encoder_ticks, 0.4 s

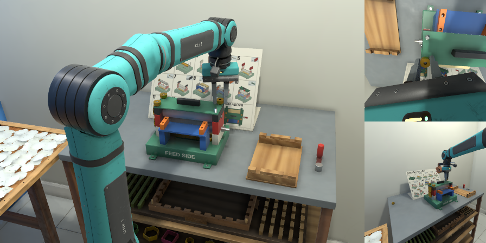R joints 32 -3 101 0 82 -29, 538 -297 179, 0 0 -100, 5 100 0, 23. Base. Camera -545 -185 737, 86 1 -50, -2 -100 -5
2411,2012,3199,2048,2982,1715,23,0,0,2048

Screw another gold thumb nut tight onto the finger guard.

2410,2012,3199,2049,2977,2333,13,0,0,2048
